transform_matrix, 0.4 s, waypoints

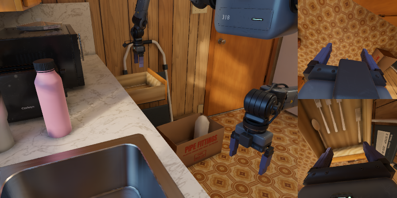R 115 -719 925, 0 0 -100, -22 -97 0, 94. L 309 242 854, 0 0 -100, 0 -100 0, 94. Base. Camera 870 517 1343, -50 -75 -43, -82 57 -2
right matrix: 0.975 -0.223 -0.003 0.115 -0.223 -0.975 -0.002 -0.719 -0.003 0.002 -1.000 0.925; gripper: 0.094
left matrix: 1.000 0.000 0.000 0.309 0.000 -1.000 0.000 0.242 0.000 0.000 -1.000 0.854; gripper: 0.094
base: 0.000 0.000 0.000

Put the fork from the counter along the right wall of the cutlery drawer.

done
